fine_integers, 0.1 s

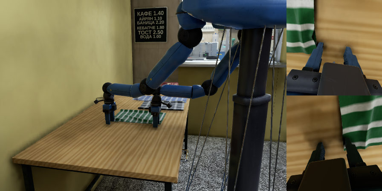R 390 201 818, 0 0 -100, 71 -70 0, 50. L 598 430 820, 0 0 -100, -64 77 0, 50. Base. Camera -772 978 1359, 84 -49 -25, -51 -86 -2
38953,20059,81823,28965,12147,50,4981,59752,42995,81952,10611,-29564,28,4986,0,0,0

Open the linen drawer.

38873,20070,82090,28967,12150,50,4981,59774,43006,82210,10614,-29545,10,3987,-2,1,-3
